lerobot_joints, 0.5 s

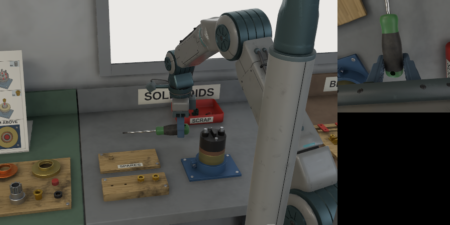R joints -23 43 -4 83 0 55 -65, 615 198 53, 0 -5 -100, 100 -9 0, 33. Torso joints 497. Base. Camera -546 326 730, 88 -7 -47, -6 -100 3
{"j1.pos": -22.9, "j2.pos": 43.2, "j3.pos": -3.6, "j4.pos": 82.5, "j5.pos": -0.1, "j6.pos": 55.4, "j7.pos": -64.7, "grip.pos": 30, "t1.pos": 497.1, "forward.pos": 0.0, "left.pos": 0.0, "turn_left.pos": 0.0}

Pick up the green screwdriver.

{"j1.pos": -39.5, "j2.pos": 41.2, "j3.pos": -13.5, "j4.pos": 76.5, "j5.pos": -26.7, "j6.pos": 75.9, "j7.pos": -63.7, "grip.pos": 20, "t1.pos": 497.1, "forward.pos": 0.0, "left.pos": 0.0, "turn_left.pos": 0.0}
